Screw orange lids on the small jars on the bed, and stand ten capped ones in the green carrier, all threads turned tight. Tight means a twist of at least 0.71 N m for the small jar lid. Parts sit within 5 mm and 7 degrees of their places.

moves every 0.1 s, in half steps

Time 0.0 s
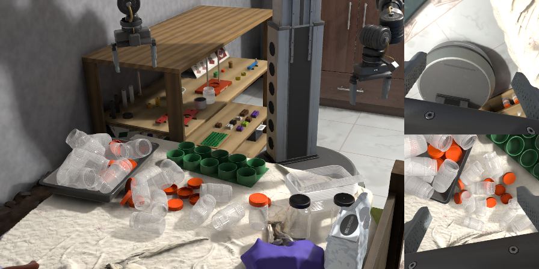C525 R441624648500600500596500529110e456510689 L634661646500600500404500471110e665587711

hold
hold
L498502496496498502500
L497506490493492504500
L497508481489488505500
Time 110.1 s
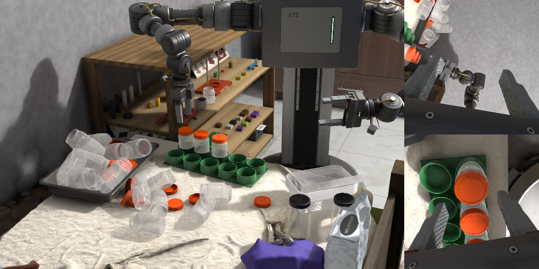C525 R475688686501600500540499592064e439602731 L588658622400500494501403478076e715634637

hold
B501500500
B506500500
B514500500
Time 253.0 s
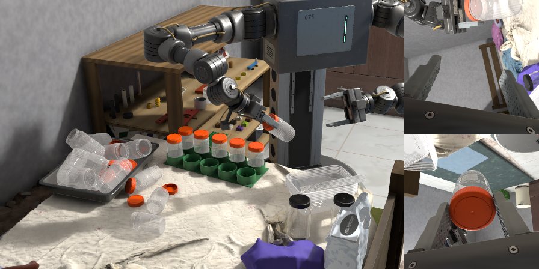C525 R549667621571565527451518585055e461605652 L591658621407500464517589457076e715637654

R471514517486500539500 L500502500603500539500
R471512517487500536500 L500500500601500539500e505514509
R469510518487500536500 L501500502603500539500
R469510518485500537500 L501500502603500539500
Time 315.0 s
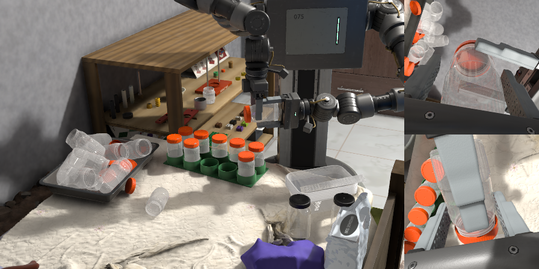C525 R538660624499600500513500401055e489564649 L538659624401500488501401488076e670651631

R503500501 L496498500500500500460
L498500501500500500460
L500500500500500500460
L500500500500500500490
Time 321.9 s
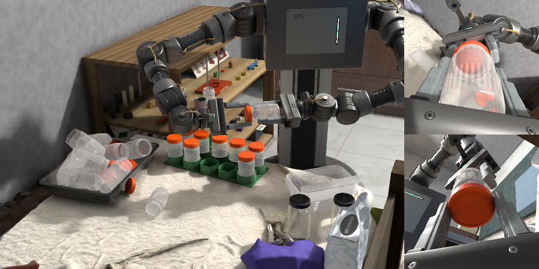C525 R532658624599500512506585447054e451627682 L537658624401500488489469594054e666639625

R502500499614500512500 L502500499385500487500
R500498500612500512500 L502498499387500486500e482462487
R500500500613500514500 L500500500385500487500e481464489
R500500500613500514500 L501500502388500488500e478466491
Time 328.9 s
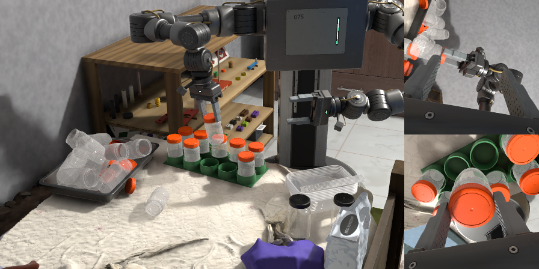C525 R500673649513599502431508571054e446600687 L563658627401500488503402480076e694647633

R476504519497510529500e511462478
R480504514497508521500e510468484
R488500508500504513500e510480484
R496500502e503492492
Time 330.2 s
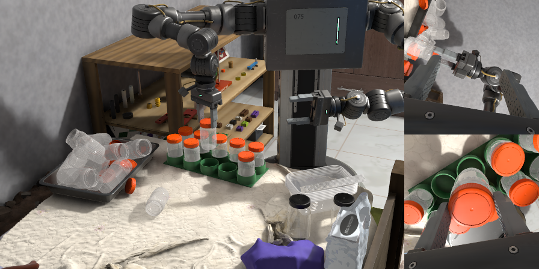C525 R497680651500600501433500575054e449593681 L563658627401500488503402480076e694646634

R502582499 L500500500
R500582500
R500570500
R501554502
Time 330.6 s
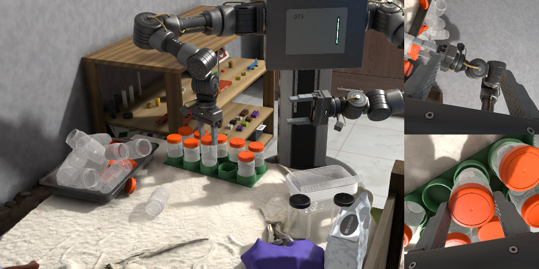C525 R497697651501600501433500575054e450601677 L563659627401500488503402480076e694646634

R501538502
R500522500
R500510500500500500510
hold
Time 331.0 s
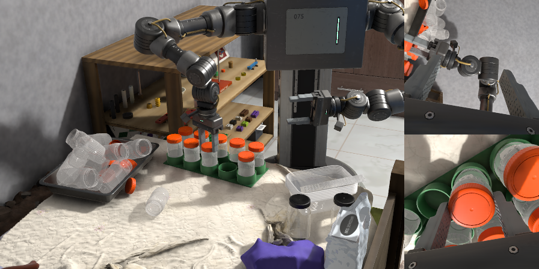C525 R497702651500600501433500575054e451604676 L563658627401500488503402480076e694646634

R500504500
hold
hold
hold
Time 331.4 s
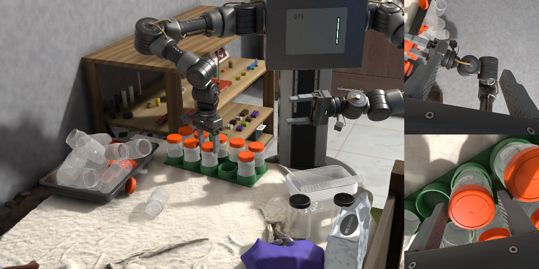C525 R497703651501600501433500575064e451605676 L563658627401500488503402480076e694646634

hold
R500488500
R499476498500500500512
R492464488500496500500
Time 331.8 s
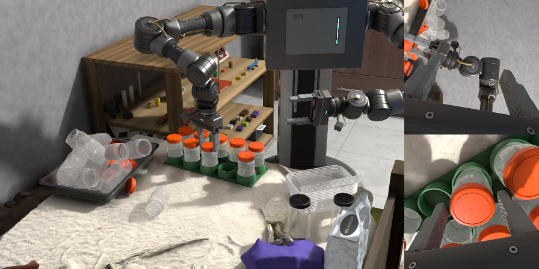C525 R497700650501600501434500575064e450604677 L563658627401500488503402480076e694646634

R481460476500492500500
R467464452498486501500
R454474436498482501500
R444488421498478501500
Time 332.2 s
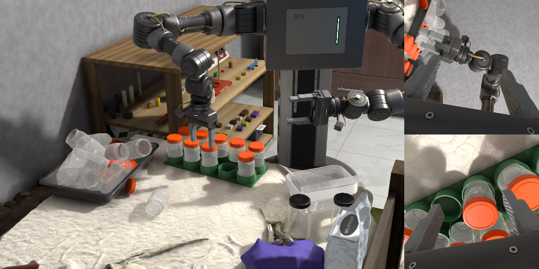C525 R491693642500600500427500568076e450600678 L563658627401500488503402480076e694646634

R436496414496476502500
R434500410496476502500
R434500410496476502500
R436500409496474502500e523490461
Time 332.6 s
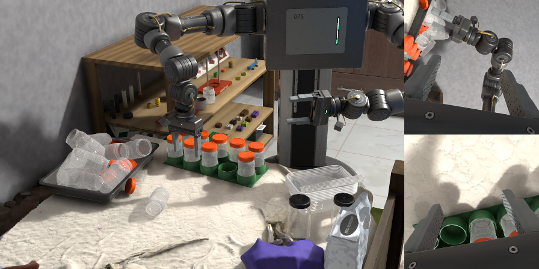C525 R478693624500600499416501555076e452599674 L563658627401500488503402480076e694646634

R435500408495474503500
R433500408495474503500
R435504412495474503500
R439512416496474505500
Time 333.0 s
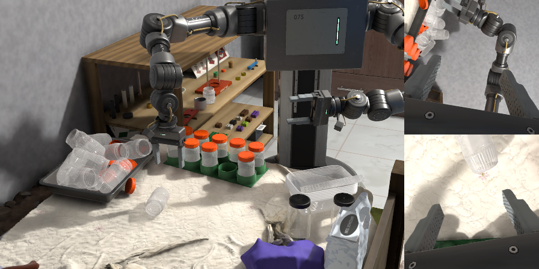C525 R464693605500600496407502538076e459599663 L563658627401500488503402480076e694647633

R447520424496476505500
R462532443497478504500
R473540460497480504500
R486540480497486504500
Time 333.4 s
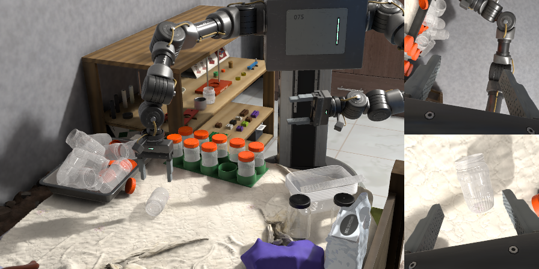C525 R456699592499600494403500522076e469605652 L563659627401500488503402480076e694647633

R494532492498492501500
R499518498498496501500
hold
hold
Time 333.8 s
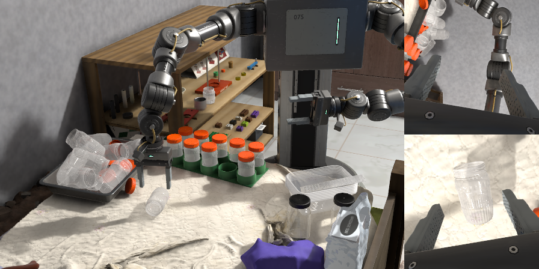C525 R455703591499600493402500518076e470608651 L563658627401500488503402480076e694647633

R500500500
R500502500
R500508500
R499516498502500499500
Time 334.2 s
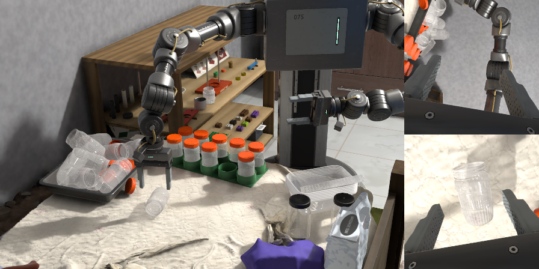C525 R455704591499600493402500518076e470608651 L563658627401500488503402480076e694647633

R499532498504502498500
R498548496504502500500
R498558496504502500500
R498558496
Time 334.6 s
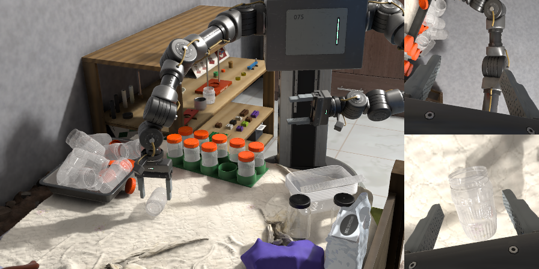C525 R454714590499600496402500520076e476616647 L563659627401500488503402480076e694647633

R497550499502502499500
R497538499e535550485
R499524498e527536491
R500514500e513520495
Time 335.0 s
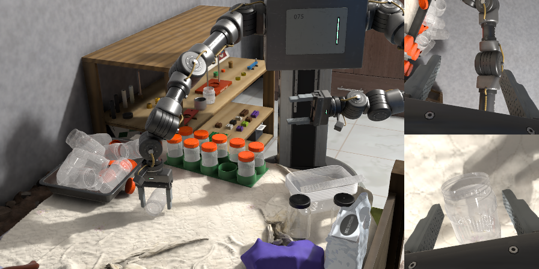C525 R454722590500600497402501520076e483626644 L563659627401500488503402480076e694646634

R500506500e502504499
hold
hold
R500500500501500502460
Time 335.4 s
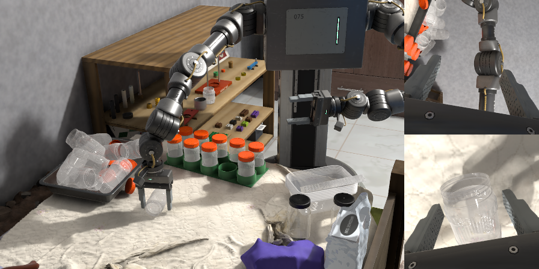C525 R454722590500600497402500521076e484627644 L563659627401500488503402480076e694647634

R500500500500500500460
R500500500500500500460
R500498500500500500460
R500498500500500500490
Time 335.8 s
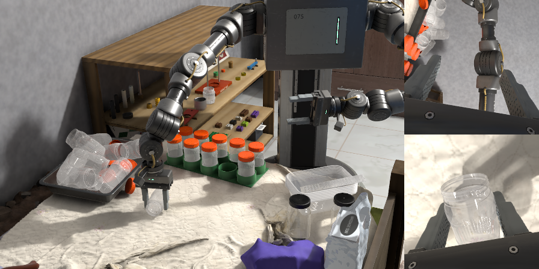C525 R454722590500600497402500521053e484627644 L563659627401500488503402480076e694647634

R500490500500500500490
R500478500500500500490
R500458500500502500500
R502440504500508500500
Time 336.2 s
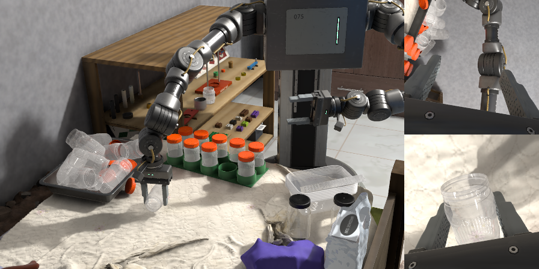C525 R454716590499600497402500522053e481623644 L563659627401500488503402480076e694647634

R513426512500516500500
R526422520502524499500
R547430534501530497500
R565440548501536497500
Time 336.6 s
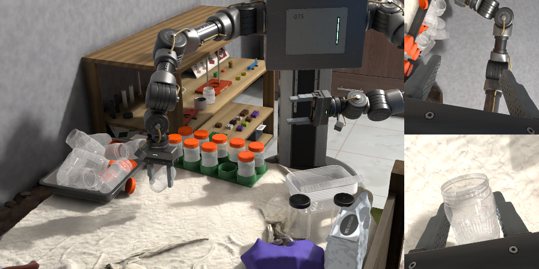C525 R461701595499600497408500539053e469609652 L563659627401500488503402480076e694647634

R579450558501538497500
R586460564503538496500
R590464566504538498500e473474534
R590464566504540498500e486466521
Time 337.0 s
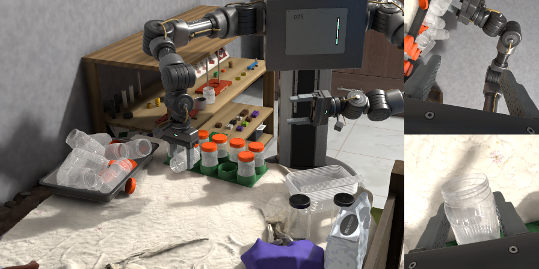C525 R476694606499600497420501560053e460603662 L563659627401500488503402480076e694647633

R593464567504540498500e491458513
R593464567503540496500e500462504
R591462564503540496500e506458499
R590456553504540498500e516454487
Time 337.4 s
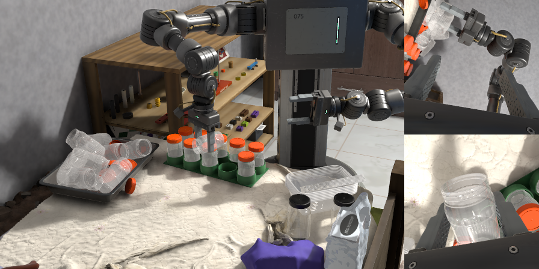C525 R497684621499600497443502582053e459595664 L563659627401500488503402480076e694646634

R588446536504540498500e533446472 L493500499
R585436517504538498500e544438464 L485498497
R584430502504538498500e555422463 L468500498
R582430494504538498500e560430463 L455500496
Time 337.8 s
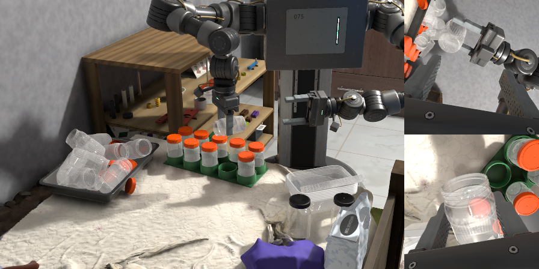C525 R514671624500600499468501595053e467582658 L559659627401500488503402480076e691647633

R579438491504536498500e557446466 L448498495
R569456494504530498500 L452500493
R553476498502522499500 L461502495
R536488500502514499500 L476498497
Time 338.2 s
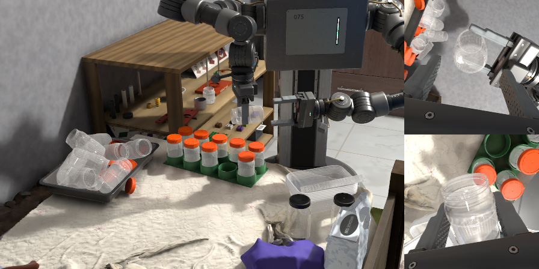C525 R527663623500600500487500599053e477573652 L550659626401500488503402480076e681648631

R519496502 L488498499
R507500501500502500500 L496500500
hold
hold
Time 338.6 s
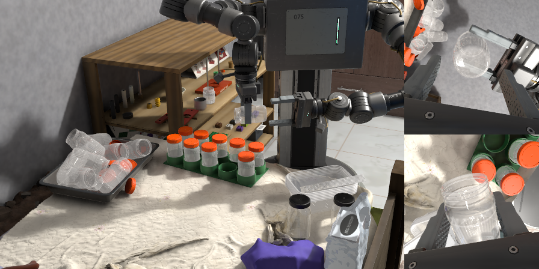C525 R529663623500600500488500599053e479573651 L549659626401500488503402480076e680649630

R505500502 L496500500
R512498501 L488500499
R523498502 L476498497
R531500504499502498500 L467498497
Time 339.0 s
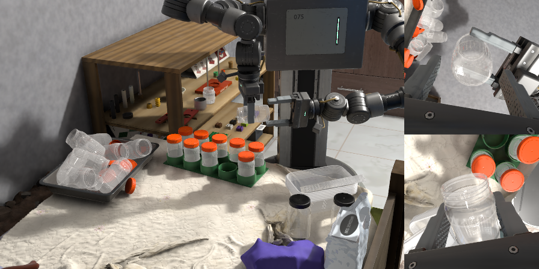C525 R532662623500600500489500599053e480573650 L545658625401499488503402480076e677649630

R539500505 L461500498
R537500506 L462500497
R529500503 L473500496e472492494
R519500502 L486498498500500500460e484490495
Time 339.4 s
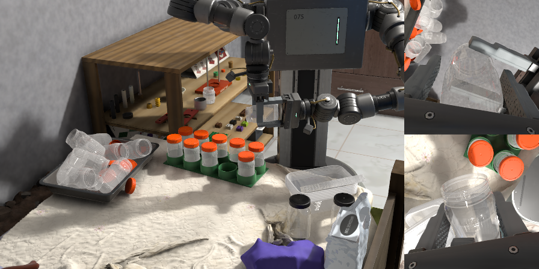C525 R539663624500600500489500599053e485573647 L538659624401500488503402480076e670649630

L491500500499500498460e492496497
L494500501500500500460
L498500501500500500460
L500498500500500500460
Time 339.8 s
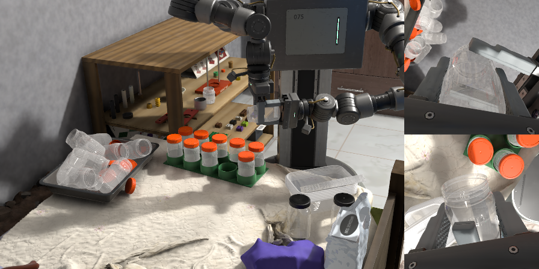C525 R539662624501600500489500599053e486573646 L537659624401500488502402481055e669649629

L500500500500500500490
L500500500500500500490
L500500500500500500490
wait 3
R501500502500500500519
hold
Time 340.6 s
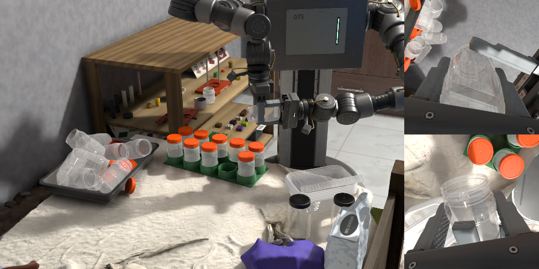C525 R539663624501600500489500599063e486573646 L537659624401500488502402480054e669649629

hold
hold
R497500499 L507500501
R495500498 L519500502
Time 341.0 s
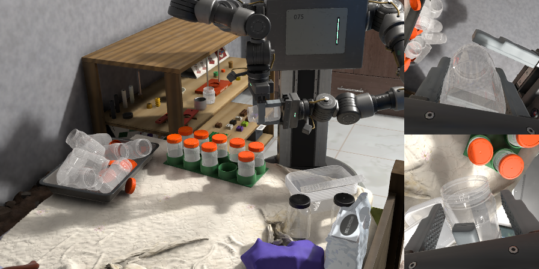C525 R539663624501600500489500599073e486573646 L538659624401500488502402481054e669649629

R488500499 L536500504
R481500498 L553498507
R470502498500496500500 L560498508e558490504
R455508496500490500500 L555498506
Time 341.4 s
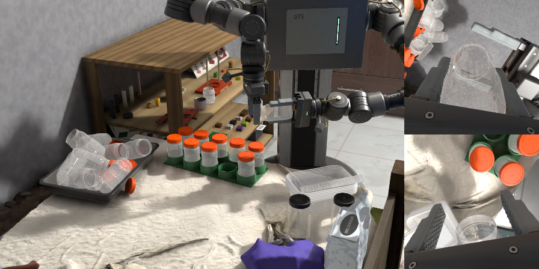C525 R534663624501600500487500599073e483573648 L549658626401500488502402480054e679649630

R440516497500482500500 L538500503500502500500
R424526496500474500500e450516534
R415532496500468500500 L503500501
R409534497500462500500
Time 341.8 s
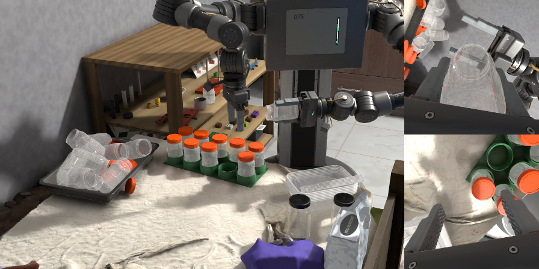C525 R518669623501600500468500595073e473577655 L552658626401500489502402480054e684648631

R407536498500460500500
R404538497498460501500
R406538496498460501500e457522542
R406538496498458501500
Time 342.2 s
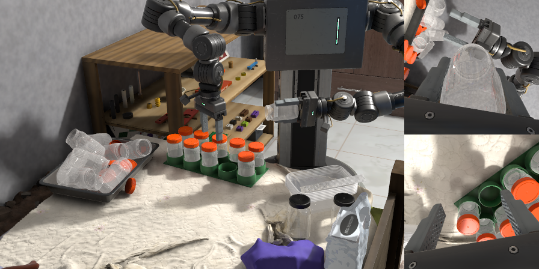C525 R498676622501600500442500581073e462583663 L552658626401500489502402480054e684648631

R406536496498458501500
R404536497499460503500
R403536495498460501500
R408536495498460501500e476532528
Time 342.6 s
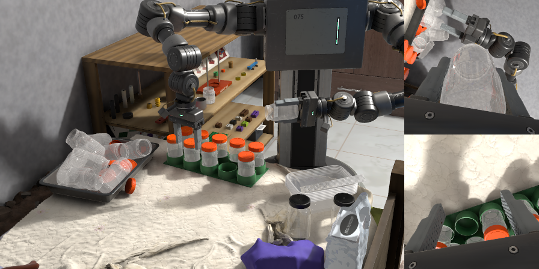C525 R479684621501600500421501561073e456588671 L552658626401500489502402480054e684648631

R406538496500458500500e479534524
R406536496501458502500e481538521
R404538497499458503500
R409536497498460501500e490534512
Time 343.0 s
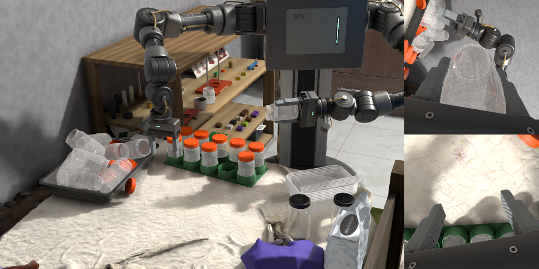C525 R459692621500600500406500535073e452596675 L552659626401500489502402480054e684648631

R411534496498460501500
R412534495498462501500
R421530495498462501500e503526492
R440524497499460503500e504526491
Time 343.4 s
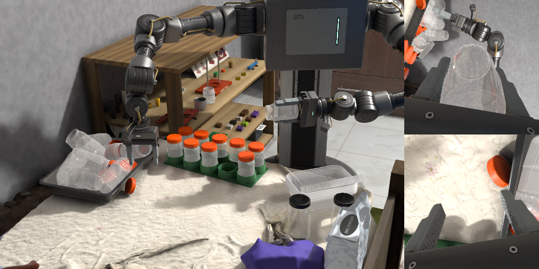C525 R442699620501600500400501509073e452602674 L552658626401500489502402480054e684648631

R463514499499452503500e502518495
R484506499500436500500e502510495
R496500500500426500500e502504499
R502500499500430500500
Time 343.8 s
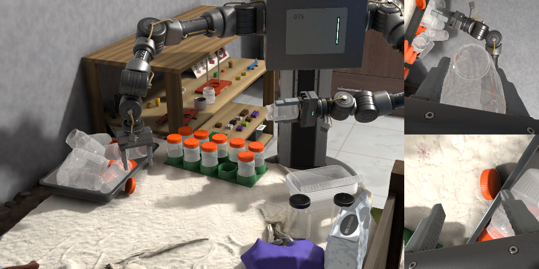C525 R438700620500600500407500464073e452604673 L552658626401500489502402480054e684648631

R502500499500450500500
R502498499500474500500
hold
hold
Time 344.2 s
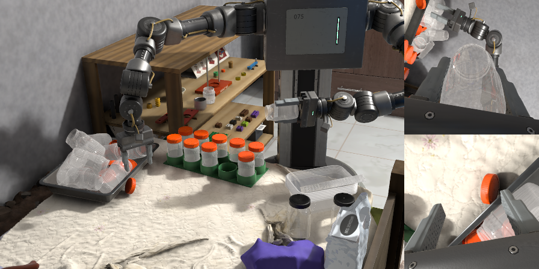C525 R438700620500600500414500448073e452604673 L552658626401500489502402480054e684648631

hold
R498510501
R499522503
R499538503
R499548503498502501500
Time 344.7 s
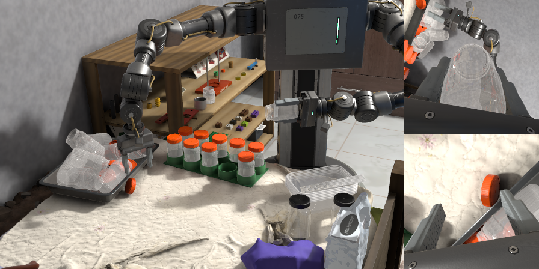C525 R438705620500600500414500448073e453606672 L552658626401500489502402480054e684648631

R500550504
R502542504
R509528500
R515518499
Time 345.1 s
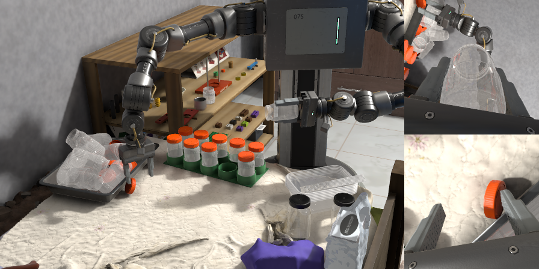C525 R438713621500600500414500449073e454611671 L552658626401500489502402480054e684648631

R517508503500496500500
R513500503500490500500
R501494502500480500500
R492490502500472500500
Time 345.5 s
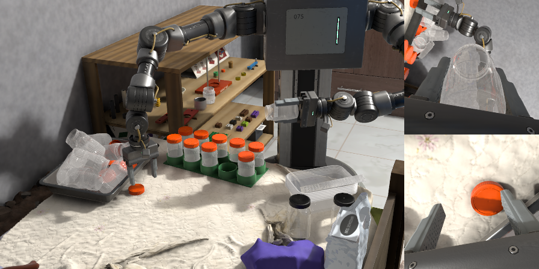C525 R441714621500600500418500443073e454611671 L552658626401500489502402480054e684648631

R483488502500464500500
R479488502500460500500e498502505
R480488501500460500500
R479490504500462500500
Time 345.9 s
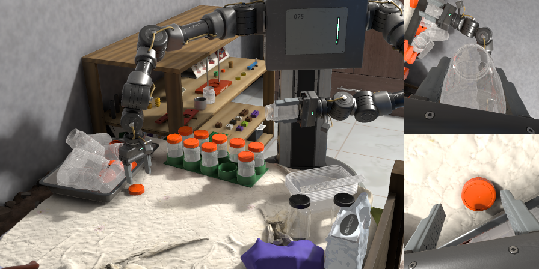C525 R437712621500600500436500423073e453610672 L552658626401500489502402480054e684648631

R483490502500468500500
R487490502500476500500
R494494501500486500500
hold
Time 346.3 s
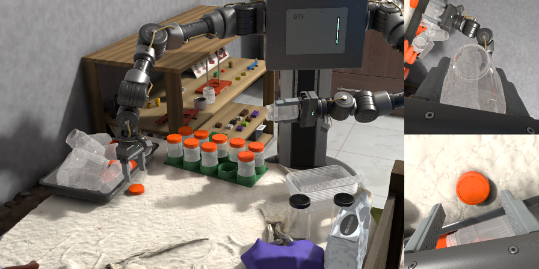C525 R434710622500600500451500413073e453609672 L552658626401500489502402480054e684648631

hold
hold
R502502499502498504496
R504502498505496509500
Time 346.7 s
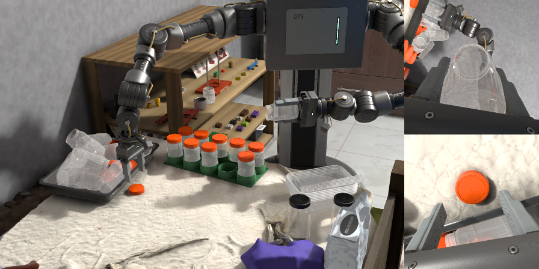C525 R434710622498600501453500412069e453609672 L552658626401500489502402480054e684648631

R507504496507494514500
R507508496508492521500
R505516497510490524500
R505524497512490523500
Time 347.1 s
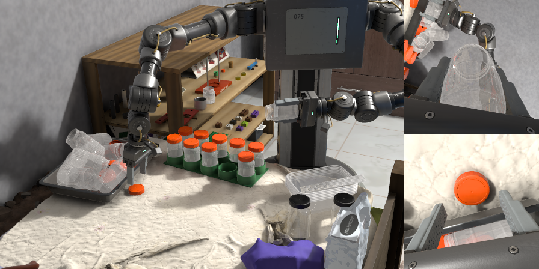C525 R436713621484598506458499409069e456609667 L552658626401500489502402480054e684648631

R500536500509492518500
R495544503506496512500
R491544505
R492538502
